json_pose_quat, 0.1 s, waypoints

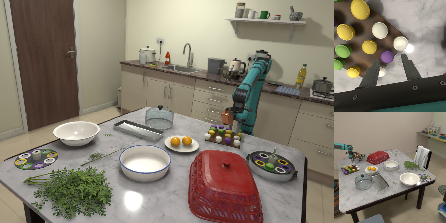R 467 155 105, 1 1 -100, 13 99 1, 48. Base. Camera 1602 875 654, -59 -73 -34, -79 60 9
{"arm": {"position": [0.467, 0.155, 0.105], "rotation": [0.003, 0.064, 0.998, 0.004], "gripper": 0.048}, "base": [0.000, 0.000, 0.000]}

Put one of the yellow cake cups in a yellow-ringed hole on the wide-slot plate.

{"arm": {"position": [0.439, 0.108, 0.078], "rotation": [0.001, 0.054, 0.999, 0.000]}}
